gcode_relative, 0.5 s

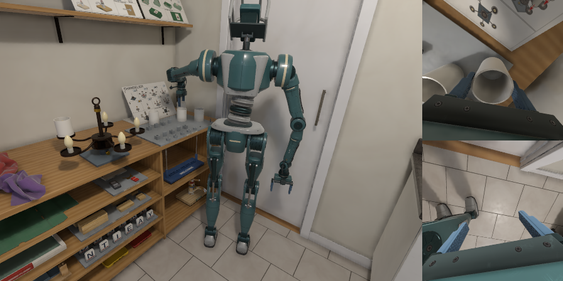R 83 -329 482, 0 0 -100, 0 -100 0, 110. L 491 530 910, 0 0 -100, 100 -6 0, 76. Base. Camera -1307 -99 1421, 90 18 -41, 21 -98 5

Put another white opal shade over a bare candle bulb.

T2 G91 G1 X-6.3 Y30.3 Z119.7 A-0.4 B0.0 C14.0 S66.2
